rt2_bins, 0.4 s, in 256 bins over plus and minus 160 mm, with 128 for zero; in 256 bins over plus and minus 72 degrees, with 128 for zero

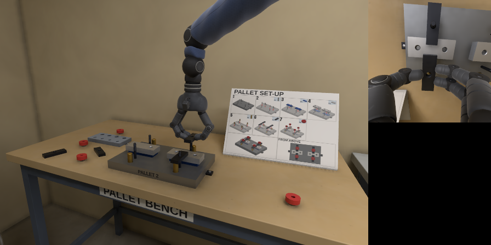R 607 -491 961, 0 0 -100, 29 96 0, 22, tips 0 -25 158, 15 20 159, -15 20 160. Base. Camera -187 -543 1239, 96 10 -26, 10 -99 1

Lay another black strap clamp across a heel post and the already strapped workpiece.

0 128 129 126 127 127 128 243 128 128 128 128 128 128 128 128 128 128 128 128
